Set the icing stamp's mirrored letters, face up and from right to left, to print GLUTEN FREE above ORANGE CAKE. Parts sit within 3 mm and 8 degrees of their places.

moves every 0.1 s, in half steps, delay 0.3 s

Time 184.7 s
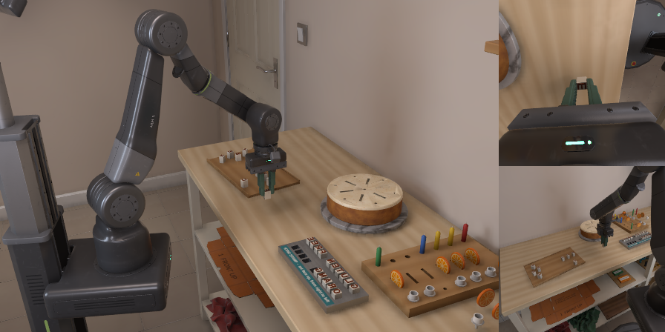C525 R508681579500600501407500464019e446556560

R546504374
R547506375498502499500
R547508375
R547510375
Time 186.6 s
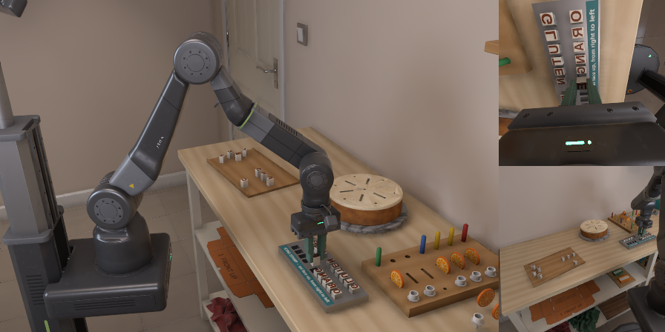C525 R533688513500600500406500465019e469566534

R497502500
R497506500
R497510500
R500510500
R500510500
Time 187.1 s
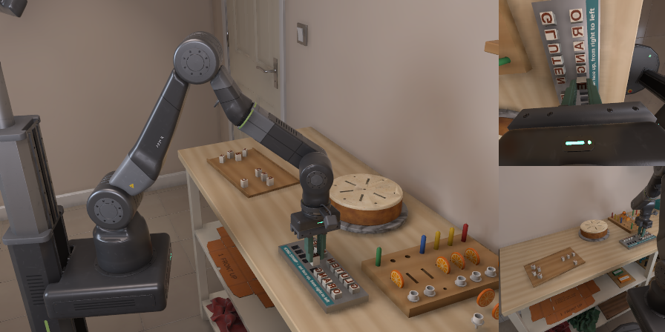C525 R533689513500600500406500465019e469566534

R497510500
R497510500
R497510500
R497510500
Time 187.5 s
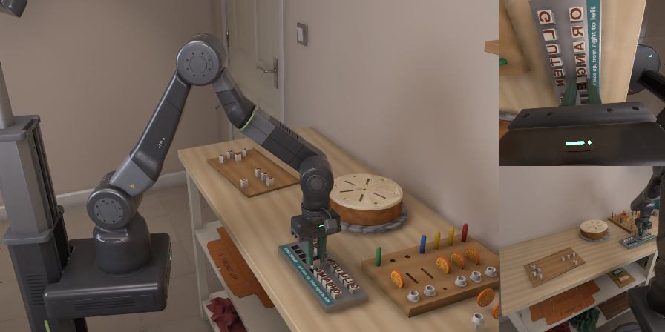C525 R533691513500600500406500465019e471567534

R497510500
R499510502
R499510502
R499510502
